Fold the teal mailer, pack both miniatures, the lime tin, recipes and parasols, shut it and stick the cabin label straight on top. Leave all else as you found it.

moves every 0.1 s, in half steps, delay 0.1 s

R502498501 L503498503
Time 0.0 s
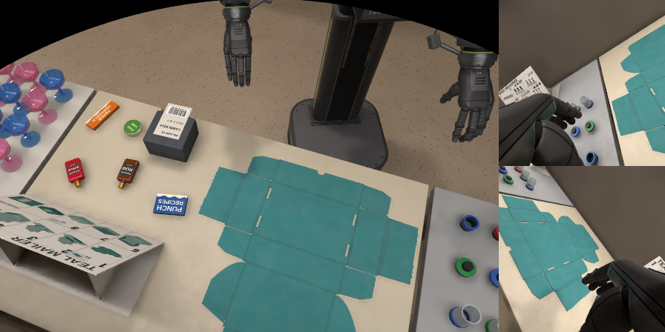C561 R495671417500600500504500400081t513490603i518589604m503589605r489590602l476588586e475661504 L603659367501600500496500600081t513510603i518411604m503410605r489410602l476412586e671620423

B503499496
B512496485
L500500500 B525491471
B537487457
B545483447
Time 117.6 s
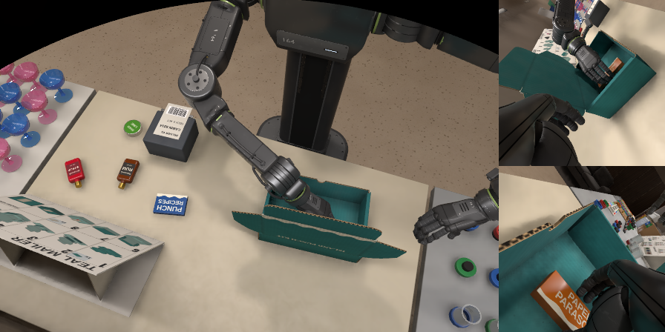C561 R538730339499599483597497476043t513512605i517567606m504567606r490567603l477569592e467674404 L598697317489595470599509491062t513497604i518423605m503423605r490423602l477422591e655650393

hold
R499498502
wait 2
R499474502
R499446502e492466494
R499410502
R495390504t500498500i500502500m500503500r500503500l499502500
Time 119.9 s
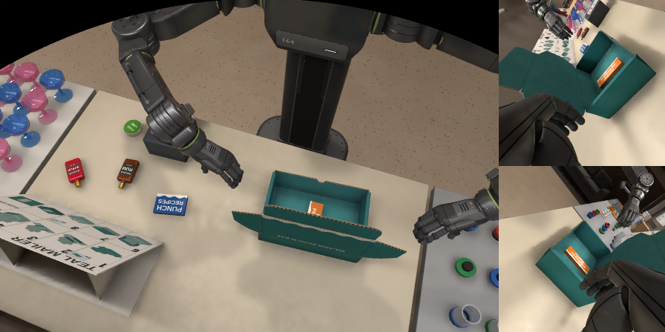C561 R474698358498599486597499476066t513500605i517579606m503579605r490579603l477580590e425660438 L598697317489595470599509491062t513497604i518423605m503423605r490423602l477422591e655650393

R364534549480500504500e462514597
R364534549480500504500e469508593
R365534551481498506500e476504587
R364534549479498506500e482506579
R366534549479498506500e486504573
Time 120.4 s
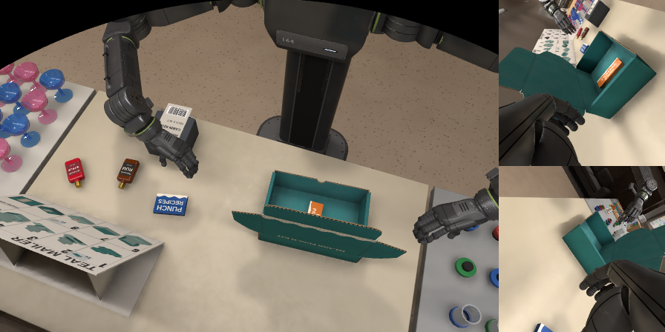C561 R447705367496596472597498477066t513500605i517579606m503579605r490579603l477580590e419662457 L598697317489595470599509491062t513497604i518423605m503423605r490423602l477422591e655650393

R366534549480500504500
R366532549480500504500
R366532549480500504500
R374532546481500506500
R410522535485500505500
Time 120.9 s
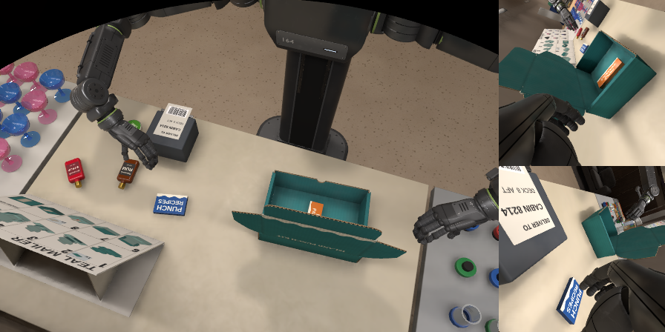C561 R419712376494591458597497478066t513500605i517579606m503579605r490579603l477580590e417663468 L597697317489595470599509491062t513497604i518423605m503423605r490423602l477422591e655650393

hold
R483502507
R497500503
hold
hold
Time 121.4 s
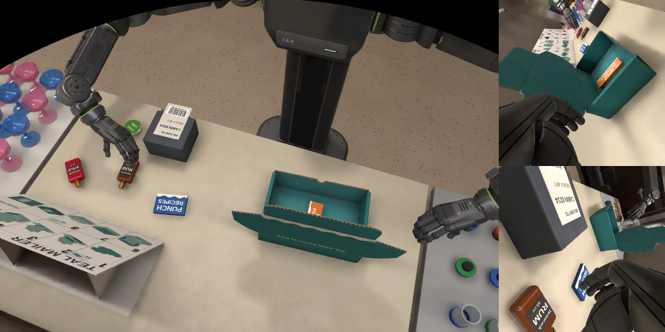C561 R410714379492588453597497478066t513500605i517579606m503579605r490579603l477580590e417664470 L597697317489595470599509491062t513497604i518423605m503423605r490423602l477422591e655650393

R500542500
R499582498
R499598498
R500582500e508528477
R501550502
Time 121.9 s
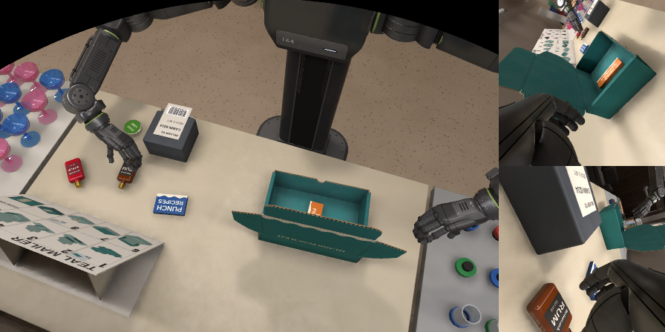C561 R410726379492588454597497478066t513500605i517579606m503579605r490579603l477580590e419669467 L597697317489595470599508491062t513497604i518423605m503423605r490423602l477422591e655650393

hold
hold
Rt500502500i500499500m500497501r500499500l500492502
Rt500504500i500497500m500495501r500496500l500489502
Rm500495500
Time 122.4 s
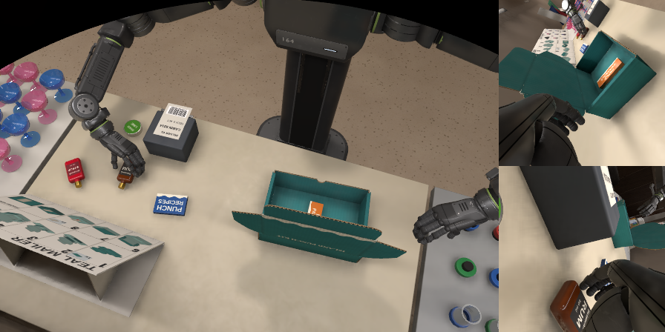C561 R410730379492588453597497478064t513501605i517578606m503577605r490579603l477576591e419670466 L597697317489595470599508491062t513497604i518423605m503423605r490423602l477422591e655650393

Rt500504500i500497500m500495500r500496500l500494500
Rt500504500i501497500m500495500r500496500l500495500
Rt500504500m500495500r500496500l500495500
Rt500504500i500497500m500495500r500496500l500494500
Rt500504500i500497500m500495500r500496500l500495500
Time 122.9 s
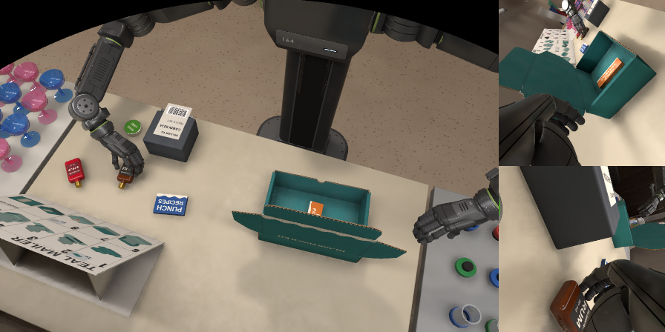C561 R410730379492588453597497478052t513507605i518574606m504569606r490572603l477565592e419670466 L597697317489595470599508491062t513497604i518423605m503423605r490423602l477422591e655650393

Rt500504500i500497500m500495500r500496500l500495500
Rt500504500i500497500m500495500r500495500l500495500
Rt500504500i500496500m500494500r500495500l500495500
Rt500499500m500499500r500495500l500495500
Ri500496500r500494500l500495500
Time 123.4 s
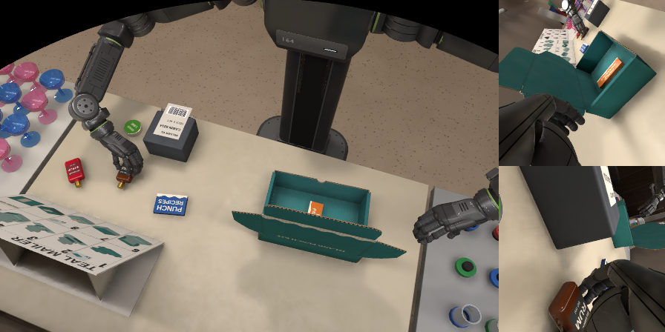C561 R410730379492588453597497478044t513510605i518569606m504564606r490566603l477557592e419670466 L597697317489595470599508491062t513497604i518423605m503423605r490423602l477422591e655650393

Ri500495500r500494500l500495500
Ri500495500r500494500l500495500
Rt500501500i500494500r500494500l500495500
Ri500494500r500494500l500495500
Rt500505499i500497499m500498499r500499499l499503500
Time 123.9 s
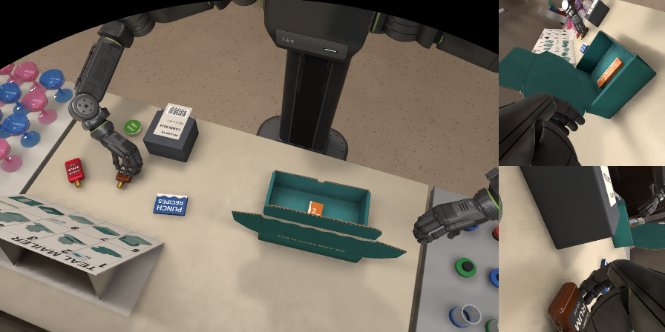C561 R410730379492588453597497478043t513508605i518563606m504564606r490558603l477549592e419670466 L597697317489595470599508491062t513497604i518423605m503423605r490423602l477422591e655650393

Rt501515499i500495499m500496499r500501499l500510500
Rt501525496i500491498m500494498l500511500
Rt501525495i499488497m500494498r500497499
Rt501525495i499485497m500492498l500501500
R502500501m500491498l500498500
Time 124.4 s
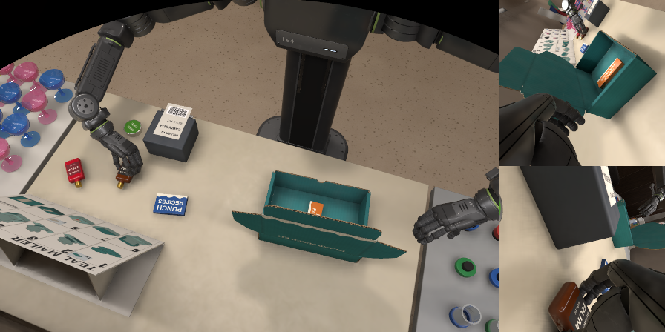C561 R410730379492588454597497478039t513512605i517563606m503563605r489559602l477559592e419670466 L597697317489595470599508491062t513497604i518423605m503423605r490423602l477422591e655650393

Rl500498500
hold
hold
R501474502
R504448499
R515418487
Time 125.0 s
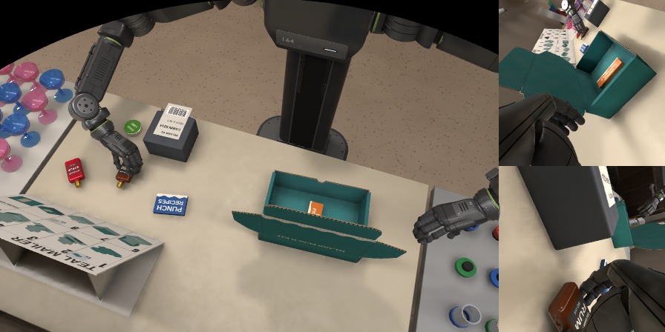C561 R410727378492588454597497478039t513511605i517562606m503562605r489558602l477557592e419668467 L597697317489595470599508491062t513497604i518423605m503423605r490423602l477422591e655650393

R531406470
R556418443
R576440421e505490446
R591462406
R597470400
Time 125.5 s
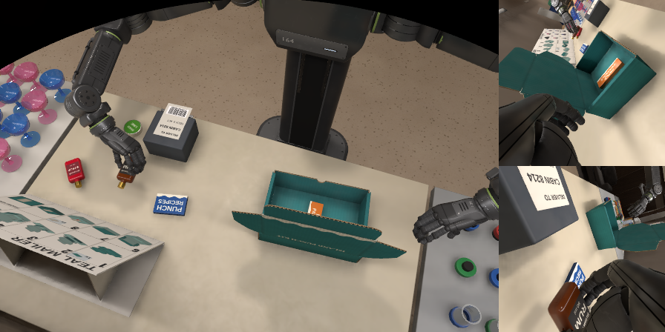C561 R421713367492588454598497478039t513511605i517562606m503562605r489558602l477557592e419665461 L597697317489595470599508491062t513497604i518423605m503423605r490423602l477422591e655650393

R599472399
R600472401
R604472408t500525494r501496499e530498414
R612474422e529492424
R623474450e521488446
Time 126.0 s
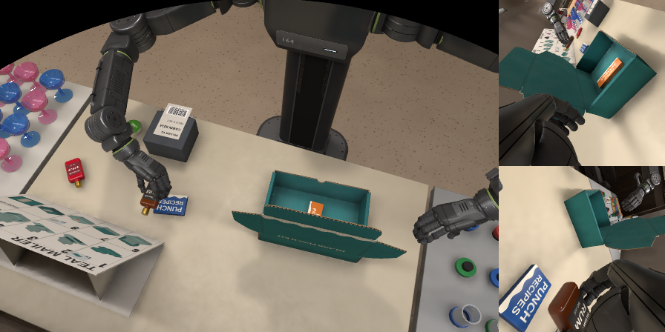C561 R442708347492588454597497478039t513511605i517562606m503562605r490558602l477557592e424665443 L597697317489595470599508491062t513497604i518423605m503423605r490423602l477422591e655650393

R633476483e512488469
R637478511e504488486
R638480527e502484491
R639482533499502498500
R639484533
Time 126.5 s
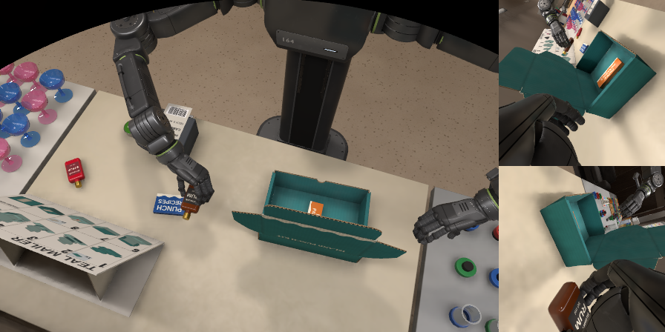C561 R470704347491588454597498477039t513511604i517562606m503562605r490558602l477557592e425662439 L598697317489595470599509491062t513497604i518423605m503423605r490423602l477422591e655650393

R641486524t499525495
R643490516
R642494501
R643498490e557496418
R643502482
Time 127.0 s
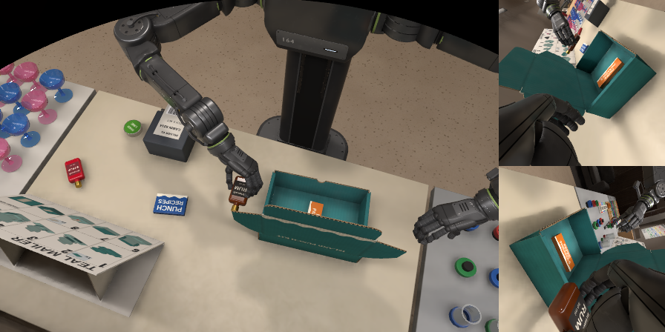C561 R499703348491588454597498477039t512511605i517562606m503562605r490558602l477557592e431661428 L598697317489595470599508491062t513497604i518423605m503423605r490423602l477422591e655650393

R638508479
R628530480
R610556484
R576590490
R541610496
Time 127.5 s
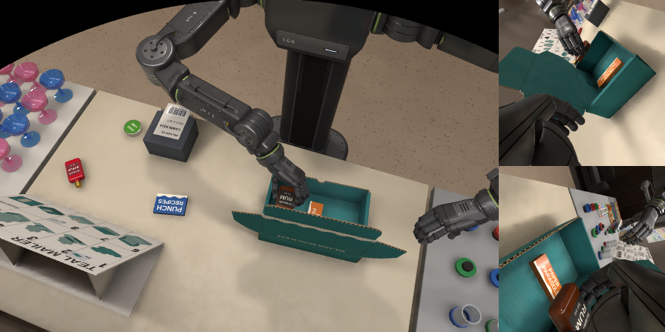C561 R524710344491589454597498477039t512511605i517562606m503562605r490558602l477557592e446665414 L598697317489595470599509491062t513497604i518423605m503423605r490423602l477422591e655650393

R513602500e524554497
R501580502e513538502
R497560503
R499548502t501519497i500490498m500494499r500497499
R499534504t500507500i500497500m500498500r500499500
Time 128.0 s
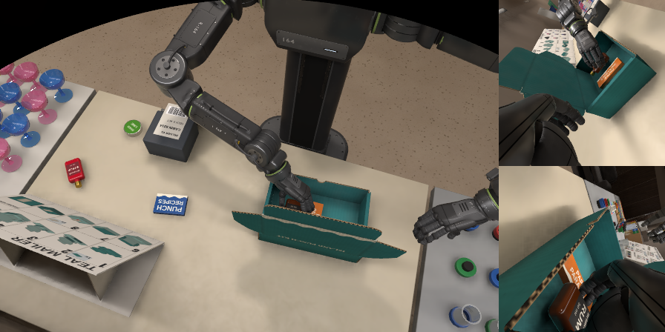C561 R526727343492588454597497477039t512511605i517562606m503562605r490558602l477557592e450674414 L598697317489595470599509491062t513497604i518423605m503423605r490423602l477422591e655650393

Rt500499500i500501500m500501500r500501500l500501500
Rt500499500i500501500m500501500r500502500l500502500
Rt500499500i500502500m500502500r500503500l500503500
Rt500498500i500502500m500502500r500503500l500503500
Rt500495500i500507500m500506500r500507500l500507500
Rt500497500m500506500r500510500l500512500
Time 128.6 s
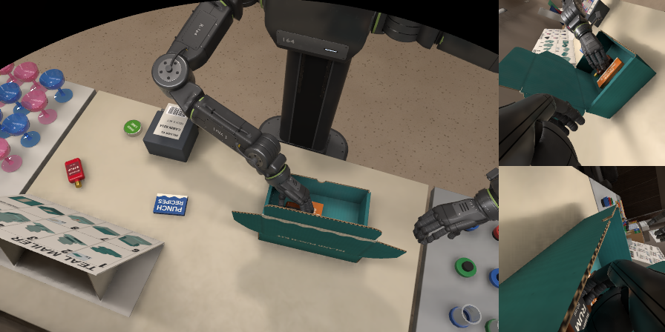C561 R525729344492588454597497477045t512508605i517565606m503565606r490561602l477560592e450675414 L598697317489595470599509491062t513497604i518423605m503423605r490423602l477422591e655650393

Rt501500500l500510500
Rt501502500
Rt501503500l500503500
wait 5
R497498503
hold
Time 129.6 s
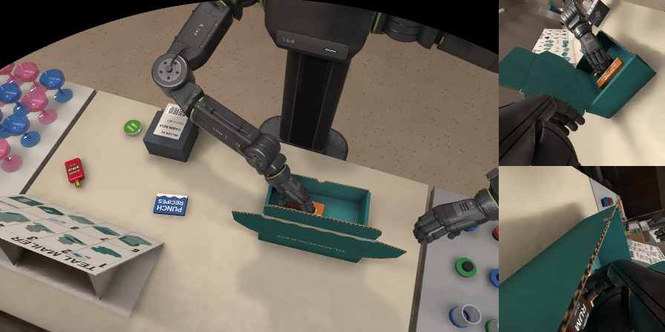C561 R525729344492588454597497477050t513508605i517570606m503570606r490571602l477573592e450675414 L598697317489595470599509491062t513497604i518423605m503423605r490423602l477422591e655650393

hold
hold
R499474502
R499446502
R499412502
R497392503500502500500t500497500i500504500m500504500r500504500l500501500
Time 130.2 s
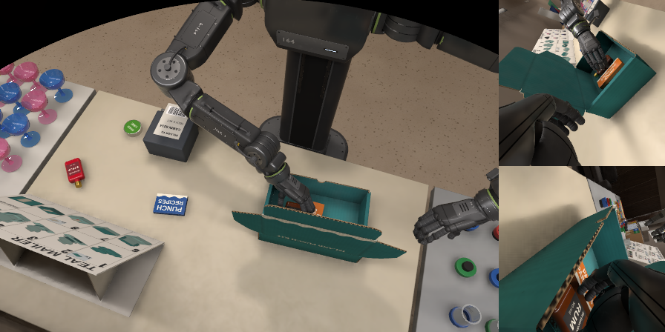C561 R525725344492588454597497477050t513508605i517571606m503570606r490571602l477573592e449672414 L598697317489595470599509491062t513497604i518423605m503423605r490423602l477422591e655650393

R481386508500506500500t500492500i500508500m500508500r500508500l500505499
R464392511499514498500
R443414517501526496500l500505498
R427436520500538494500l500503499
R413454524500544492500e446484550
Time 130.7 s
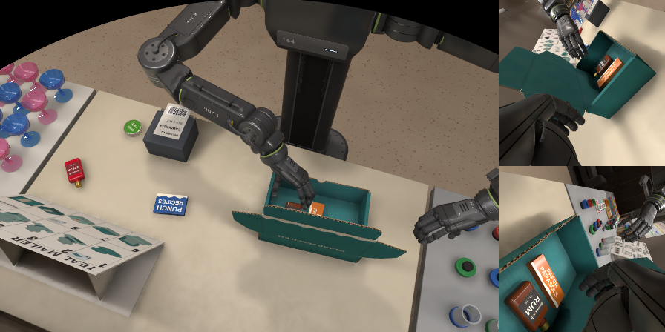C561 R519704345488588455595496468065t513500605i517578606m503578606r490578602l477578591e441663417 L598697317489595470599509491062t513497604i518423605m503423605r490423602l477422591e655650393

R403462525500548492500e447486554
R397466527502550491500e445486560
R392468528502550491500
R392476528502548491500
R395486525500548494500
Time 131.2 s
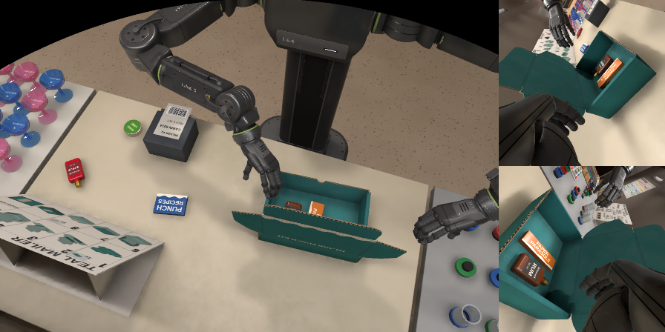C561 R499696350480590461578490438066t513500605i517578606m503578606r490579602l477580590e430660430 L598697317489595470599509491062t513497604i518423605m503423605r490423602l477422591e655649393

R399498524502548493500
R403506523502548493500
R400512522502550493500
R396516523500550494500
R392516522500550492500
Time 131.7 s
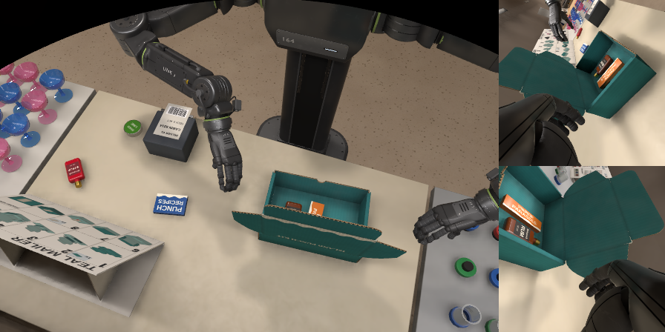C561 R478697355473591470552488416066t513500605i517578606m503578606r490579602l477580590e424662442 L598697317489595470599509491062t513497604i518423605m503423605r490423602l477422591e655649393

R392518524500550492500e479502554
R392516524500550492500e480496552
R392518524502550493500
R390516523502548493500
R390516523502548493500
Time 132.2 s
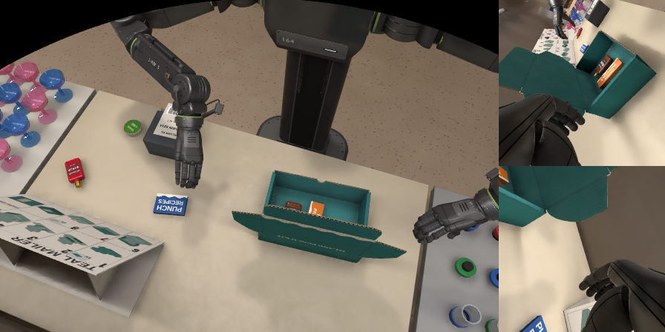C561 R456701360469593481519486403066t513500605i517578606m503578606r490579602l477580590e420662453 L598697317489595470599509491062t513497604i518423605m503423605r490423602l477422591e655650393

R390516523500550494500
R390516523500550494500
R390518523500550494500
R390518525500550492500
R390516523500550492500
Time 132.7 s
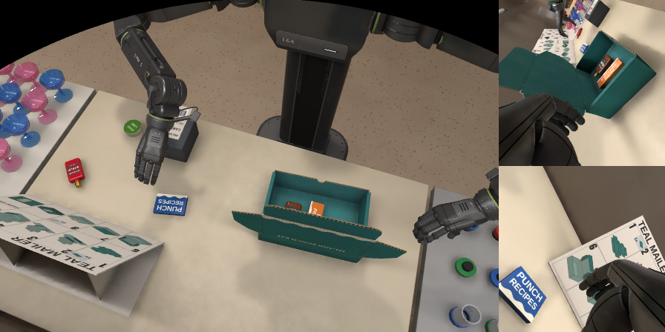C561 R433704364470595492483487402066t513500605i517578606m503578606r490579602l477580590e418663460 L598697317489595470599509491062t513497604i518423605m503423605r490423602l477422591e655650393

R390516523500550494500e498496513
R390516523502548493500
R390516523500548494500
R390516525500550494500
R390516525500550494500
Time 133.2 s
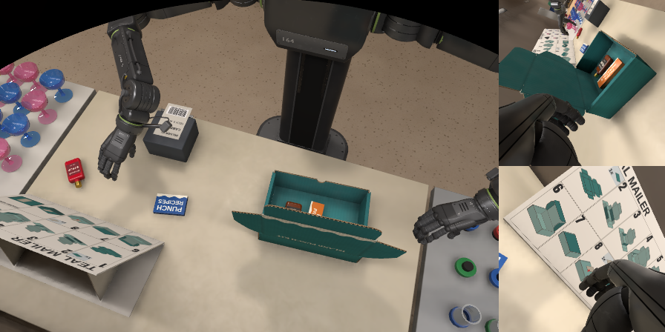C561 R411708369475597502450489414066t513500605i517578606m503578606r490579602l477580590e418662463 L597697317489595470599509491062t513497604i518423605m503423605r490423602l477422591e655649393

R390516525500550494500
R390518523500548492500
R390518523500550492500
R389518525502550493500e507502467
R390516525502550493500
